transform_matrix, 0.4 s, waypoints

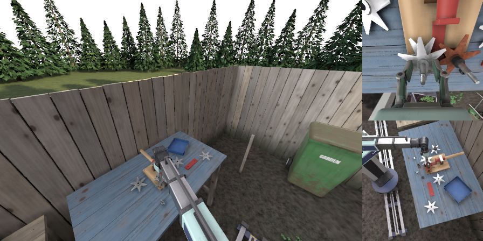R 550 459 83, 0 0 -100, 87 -49 0, 46. Base. Camera 43 192 840, 85 21 -48, 24 -97 0
matrix: 0.494 0.870 -0.001 0.550 0.870 -0.494 0.001 0.459 0.000 -0.002 -1.000 0.083; gripper: 0.046
base: 0.000 0.000 0.000

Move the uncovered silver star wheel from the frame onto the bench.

matrix: 0.499 0.867 0.002 0.550 0.867 -0.499 0.002 0.459 0.003 0.001 -1.000 0.083; gripper: 0.006
